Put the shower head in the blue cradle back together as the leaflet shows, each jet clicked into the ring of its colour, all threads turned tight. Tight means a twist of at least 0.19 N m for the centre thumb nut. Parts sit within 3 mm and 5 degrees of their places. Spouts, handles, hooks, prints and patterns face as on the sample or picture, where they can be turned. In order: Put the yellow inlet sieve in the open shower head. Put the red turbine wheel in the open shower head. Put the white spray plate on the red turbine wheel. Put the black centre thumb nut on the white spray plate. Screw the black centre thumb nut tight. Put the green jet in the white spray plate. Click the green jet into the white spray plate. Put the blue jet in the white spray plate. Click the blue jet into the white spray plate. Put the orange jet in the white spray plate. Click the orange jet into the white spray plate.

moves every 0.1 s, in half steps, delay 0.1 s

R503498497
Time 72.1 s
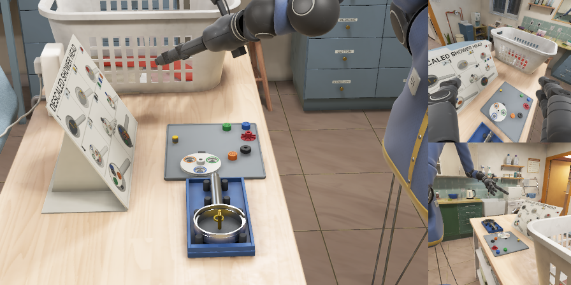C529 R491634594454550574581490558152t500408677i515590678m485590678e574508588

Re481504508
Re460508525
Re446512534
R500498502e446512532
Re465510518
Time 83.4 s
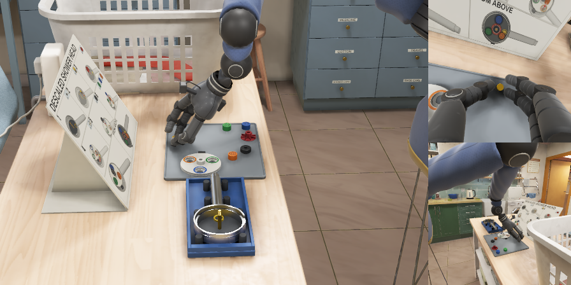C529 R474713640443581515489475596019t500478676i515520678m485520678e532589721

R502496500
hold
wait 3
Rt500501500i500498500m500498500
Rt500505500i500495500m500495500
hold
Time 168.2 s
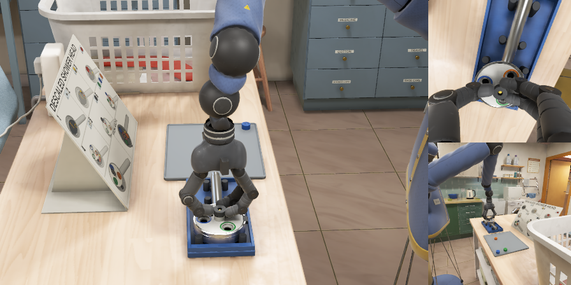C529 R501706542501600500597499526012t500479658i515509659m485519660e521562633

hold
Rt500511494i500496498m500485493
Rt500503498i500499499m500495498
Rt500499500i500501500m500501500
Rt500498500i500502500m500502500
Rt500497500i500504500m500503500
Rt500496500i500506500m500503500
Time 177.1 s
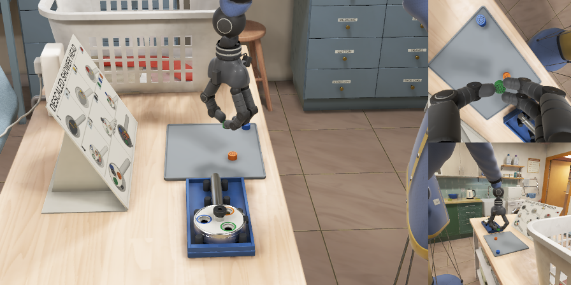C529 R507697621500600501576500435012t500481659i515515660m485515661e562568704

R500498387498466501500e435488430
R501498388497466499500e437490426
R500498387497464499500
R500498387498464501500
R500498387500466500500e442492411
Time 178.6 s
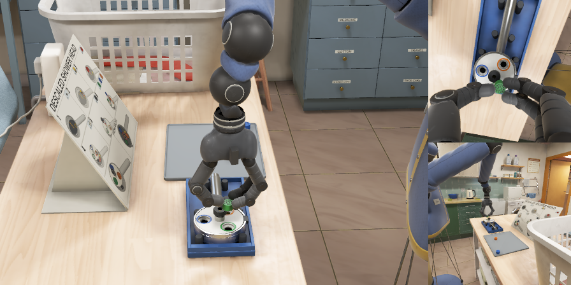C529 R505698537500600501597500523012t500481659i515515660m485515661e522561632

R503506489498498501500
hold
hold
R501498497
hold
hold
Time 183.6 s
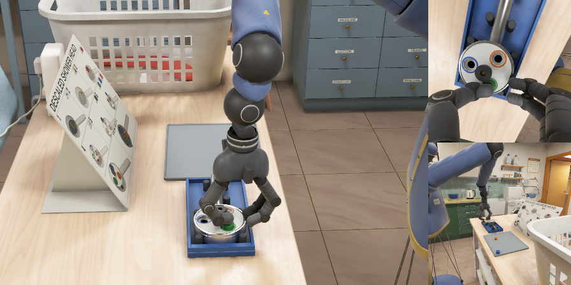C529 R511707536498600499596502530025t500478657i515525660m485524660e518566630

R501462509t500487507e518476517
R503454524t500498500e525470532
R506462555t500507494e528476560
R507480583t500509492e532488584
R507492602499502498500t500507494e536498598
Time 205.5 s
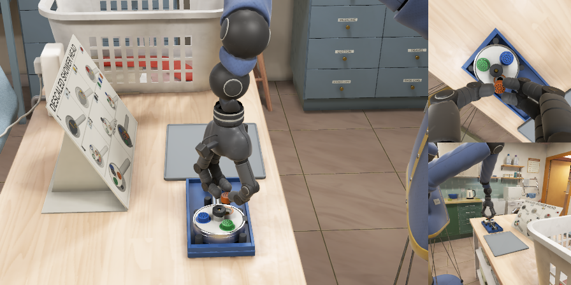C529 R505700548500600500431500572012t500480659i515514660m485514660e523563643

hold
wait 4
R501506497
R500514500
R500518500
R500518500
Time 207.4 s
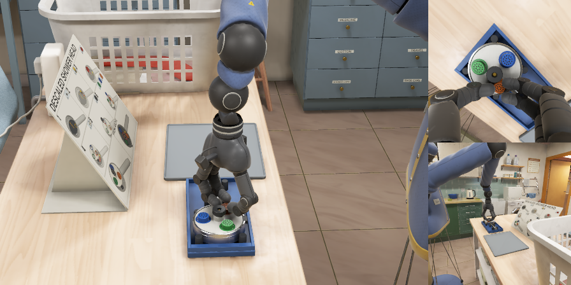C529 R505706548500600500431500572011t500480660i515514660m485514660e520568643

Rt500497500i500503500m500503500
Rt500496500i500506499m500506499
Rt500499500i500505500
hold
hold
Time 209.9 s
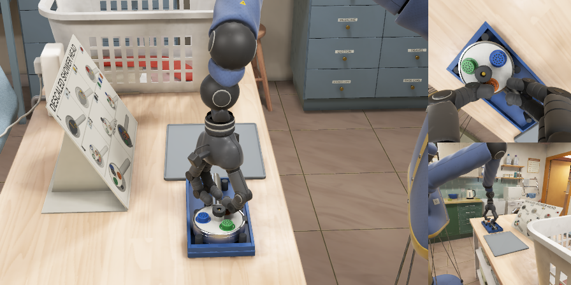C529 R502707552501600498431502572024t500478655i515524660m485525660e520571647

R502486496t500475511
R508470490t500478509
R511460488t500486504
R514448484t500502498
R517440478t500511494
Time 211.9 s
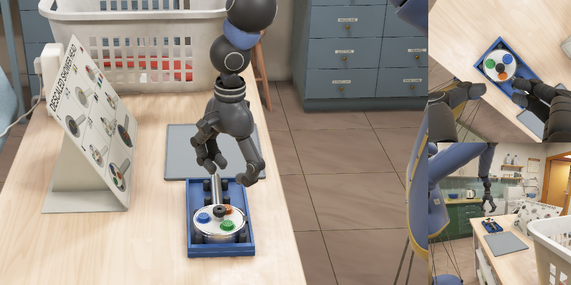C529 R506685545500600500431500572046t500465659i515534660m485533660e528555643

done
